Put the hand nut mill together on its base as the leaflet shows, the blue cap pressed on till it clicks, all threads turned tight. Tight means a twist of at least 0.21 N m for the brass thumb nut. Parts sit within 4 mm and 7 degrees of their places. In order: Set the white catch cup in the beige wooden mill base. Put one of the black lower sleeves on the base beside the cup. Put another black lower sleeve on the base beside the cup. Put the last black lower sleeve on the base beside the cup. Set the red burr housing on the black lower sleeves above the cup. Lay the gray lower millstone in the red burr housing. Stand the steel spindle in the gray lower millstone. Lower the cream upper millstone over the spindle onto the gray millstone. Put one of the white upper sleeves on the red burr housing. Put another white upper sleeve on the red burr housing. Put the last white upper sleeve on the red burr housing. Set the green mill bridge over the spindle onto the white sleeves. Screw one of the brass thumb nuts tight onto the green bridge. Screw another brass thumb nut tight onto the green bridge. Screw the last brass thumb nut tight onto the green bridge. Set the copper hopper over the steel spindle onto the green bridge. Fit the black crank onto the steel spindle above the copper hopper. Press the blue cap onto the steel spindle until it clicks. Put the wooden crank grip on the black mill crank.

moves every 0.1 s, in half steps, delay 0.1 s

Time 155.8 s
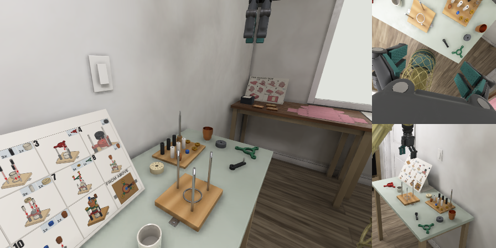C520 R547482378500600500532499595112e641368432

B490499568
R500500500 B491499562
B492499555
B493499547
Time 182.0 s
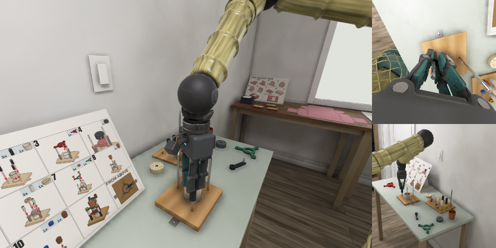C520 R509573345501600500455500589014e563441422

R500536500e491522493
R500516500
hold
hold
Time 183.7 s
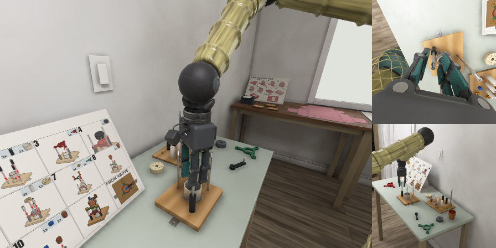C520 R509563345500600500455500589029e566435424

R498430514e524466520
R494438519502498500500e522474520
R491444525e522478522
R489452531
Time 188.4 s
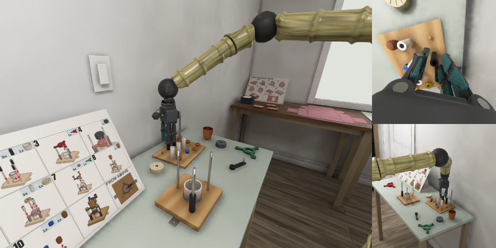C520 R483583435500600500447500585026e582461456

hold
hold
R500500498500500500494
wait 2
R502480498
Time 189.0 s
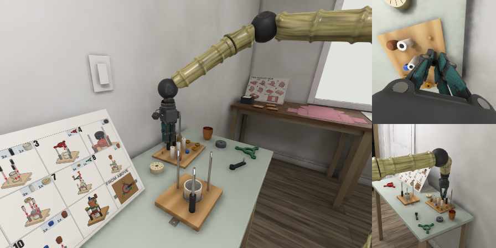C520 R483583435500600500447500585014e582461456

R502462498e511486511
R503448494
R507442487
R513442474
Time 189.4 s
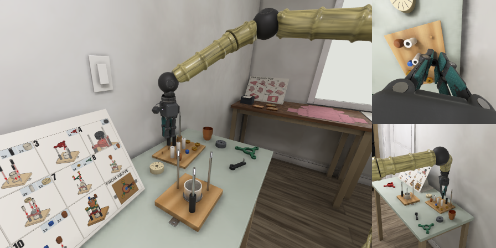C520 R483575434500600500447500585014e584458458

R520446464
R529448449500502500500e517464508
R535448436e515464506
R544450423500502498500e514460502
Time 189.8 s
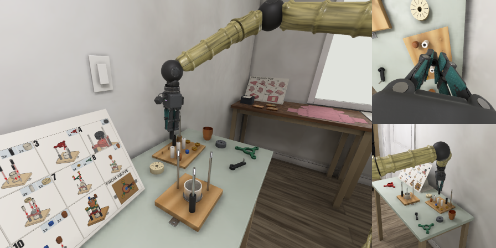C520 R488563425499600500448499585014e588449460

R549452412500504498500e510458497
R552456404500504498500e507458493
R554458402500504498500e505458489
R556460402500504498500e502458486
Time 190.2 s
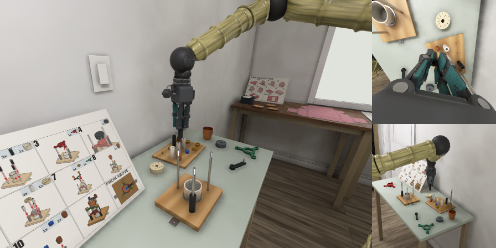C520 R499553406500600500450499587014e591439460

R556460400500504498500e498462482
R555460398500504498500e496462478
R554460400500504500500e493462475
R551464408e491464473
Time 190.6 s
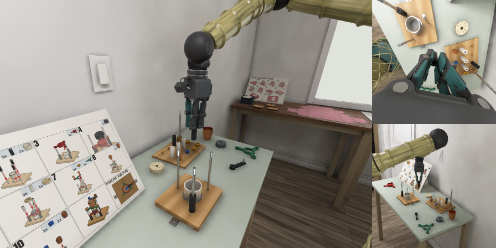C520 R512544385500600501453499588014e591430456

R546470419498502498500e489470473
R535482434498502498500e487480475
R527496449e486490479
R517510468
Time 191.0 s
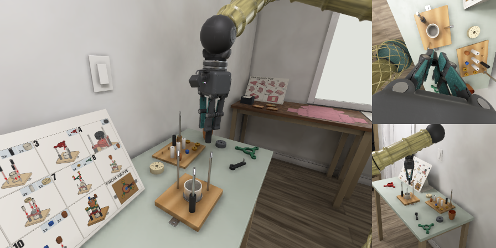C520 R521539369500600501454499589014e589423450

R506518485
R502514496
hold
hold
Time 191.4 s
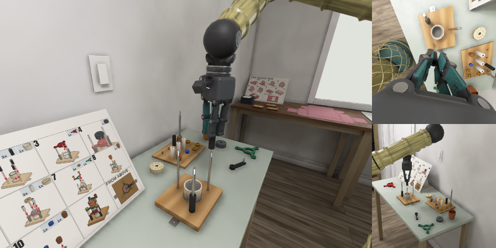C520 R522542366500600500454500589014e586424447

hold
hold
R500504500
R502508500
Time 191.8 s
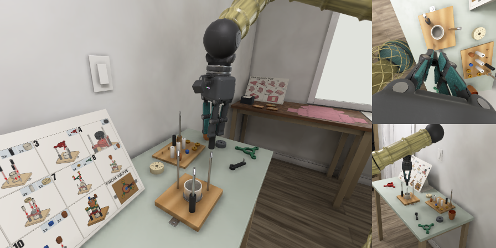C520 R522542366500600500454500589014e586424448

R502510498498500500500
R500510498
R500510498
R500510498
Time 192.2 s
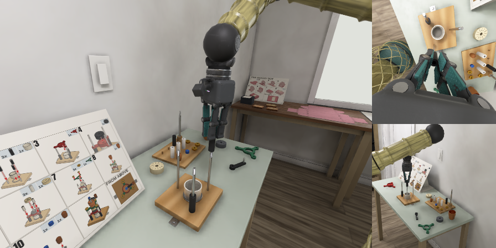C520 R523544366500600499454501589014e586425448

R500510498
R502510500
R500514500
R500512500
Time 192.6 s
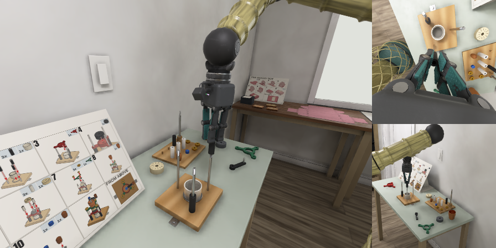C520 R523546366500600499454500589014e585425447

R500510498e496512502
R500508498e496510500
R500508500
R500510500
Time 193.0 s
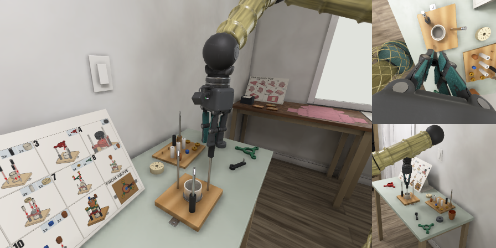C520 R523549366500600499454501589014e584427447

R500510498
R500510498
hold
R500500500
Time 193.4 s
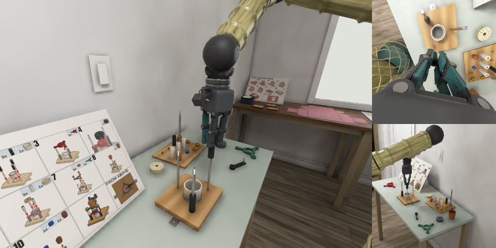C520 R523550366500600500454500589014e584427447

hold
hold
R500500498
hold
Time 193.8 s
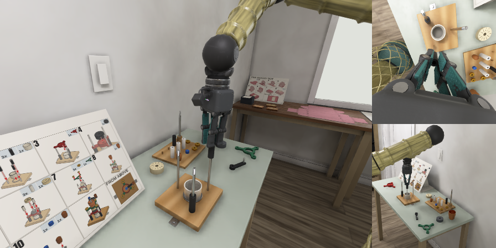C520 R523550366500600499454501589014e584427447

hold
hold
R500502500
R500504500500500498500
hold
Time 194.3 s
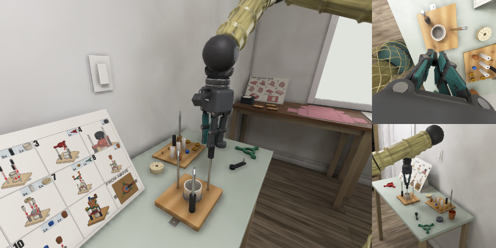C520 R523550366500600499454501589014e584427447

R502506498500502500500
R502504498500500500500
R502502500
R500502500
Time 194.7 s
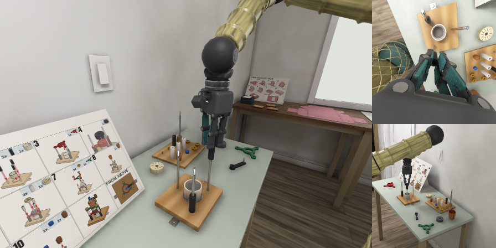C520 R523551366501600499454501589014e583428446

R500504500
hold
hold
hold
R500516500
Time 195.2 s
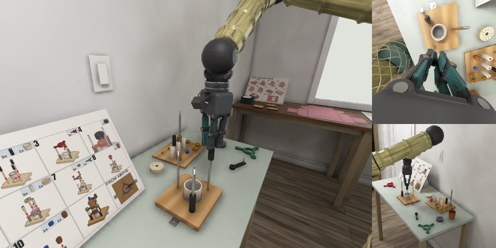C520 R523551366501600499454501589014e583428446

R500536500
R500552500e483528496
R500560500e481534496
R500564500e479534490
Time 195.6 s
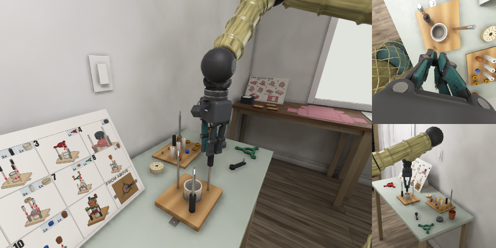C520 R523558366501600499454501589014e581431445

R500564500e479532488
R500564498e479532488
R500562500500502502500e478530484
R500550500e485526490
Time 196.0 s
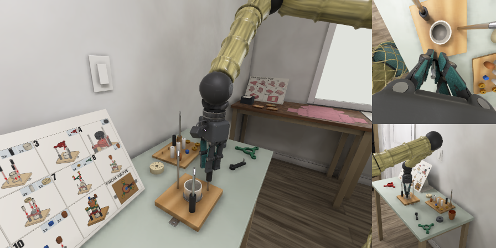C520 R523573366501600499454501589014e576439442

R500534500e492522497
R500516500e496512498
R500504500e498502498
hold
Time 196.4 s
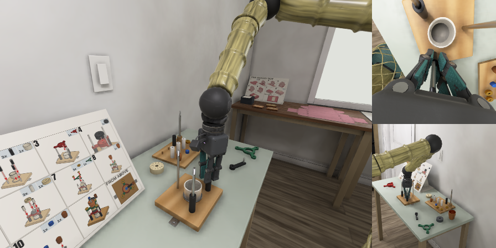C520 R523581366501600499455501589014e573444441

hold
hold
hold
R500498500500500500515
hold
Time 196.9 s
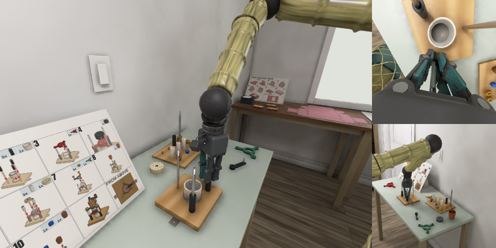C520 R523581366501600499455501589014e573444441

hold
R500500498
R500490498
R500470498
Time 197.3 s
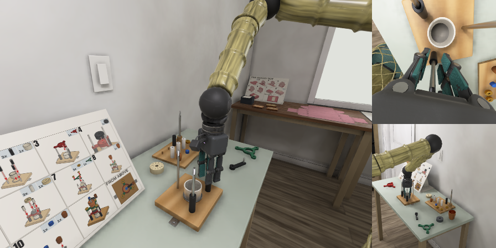C520 R523581366501600499455501589029e573443441

R500450500
R502438500e522470516
R502428500e526468519
R500422502e528462517
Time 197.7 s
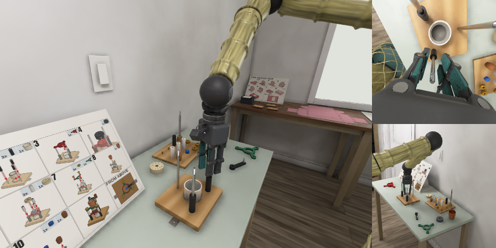C520 R523571366500600499455501589029e576438443

R498418502e528458513
R498416504e530462517
R497418508500498500500e532466519
R495424513e532466517
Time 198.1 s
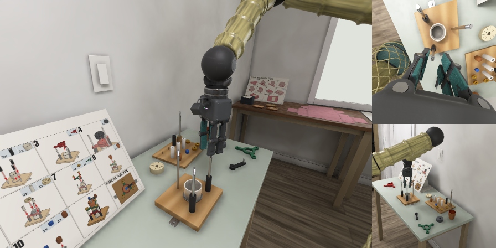C520 R522553367500600499455501589029e583429447

R492430519e530474517
R490436521e528480517
R489446525502498498500e524486518
R487456532
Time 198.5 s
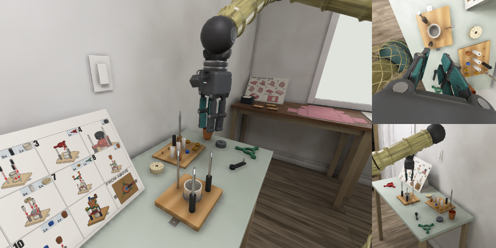C520 R521537371500600499454501589029e590423451

R486464536500498500500
R484472540
R481480544
R479488548e516510518
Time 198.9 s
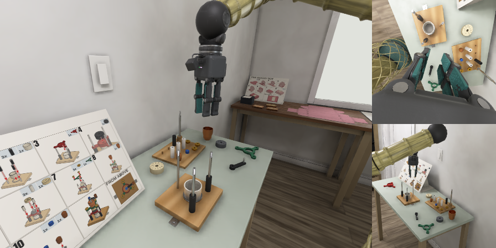C520 R517529378500600499453501588029e595421456

R479498552502498500503e514516521
R478508557
R476516559500498500500
R474522559
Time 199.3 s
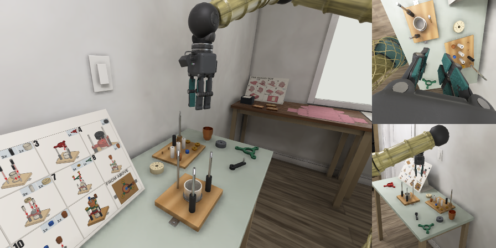C520 R513529390501600499452501588032e598424460

R473530565e506528517
R470540574502498502500e502536518
R465550584502496502500e500538516
R462556593e498540514
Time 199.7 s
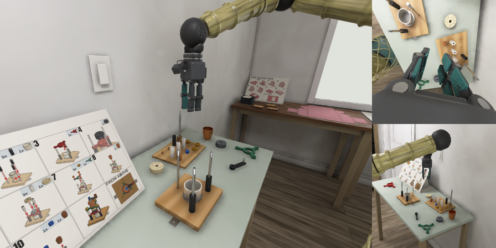C520 R506535405501600499451501587032e599430464

R460562597500498500500e495544513
R460562597500496502500e491544509
R462560595e488542505
R464558592502498502500e486542501
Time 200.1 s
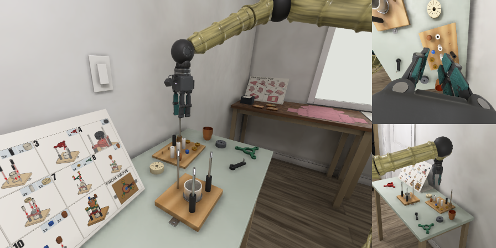C520 R497548426501600499449501586032e598440466

R467556582e482544498
R473552563e481540496
R482550540e485532496
R492546517e487526495
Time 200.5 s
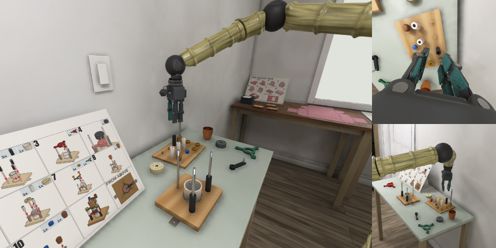C520 R490561444501600499448501585032e594449466

R496542502
R500538498
R500526498
R502512498
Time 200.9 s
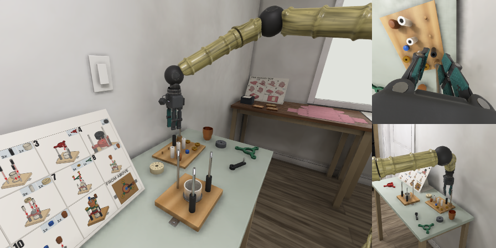C520 R488571447500600500448501585032e592454465

hold
hold
hold
R500512498
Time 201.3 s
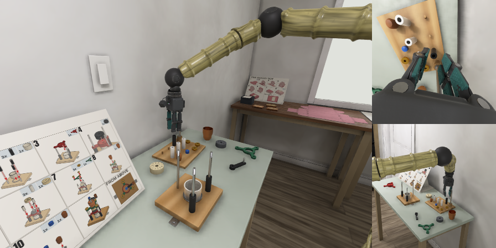C520 R489573447500600500448500585032e591455464

R502526498
R502534498
R502536500
R502534500e496522498
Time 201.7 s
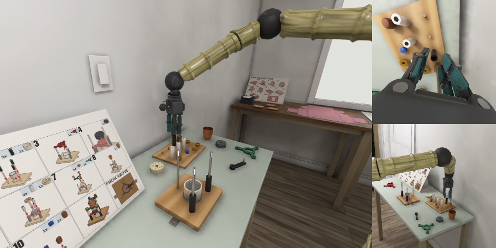C520 R489577446500600500448500585032e590457463

R500524500
R502512500
R500502498
hold
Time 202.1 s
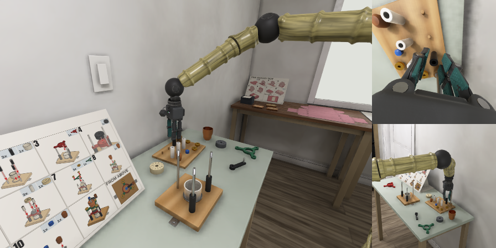C520 R489583447500600500448500585032e589461463

hold
R500498498500498500476
hold
hold
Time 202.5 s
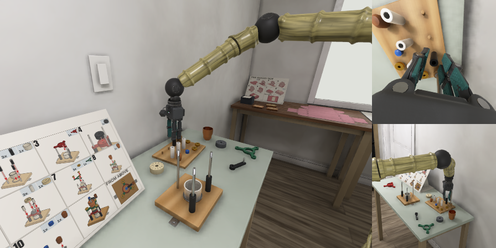C520 R489583446500600500447500585032e589461463

hold
hold
hold
hold
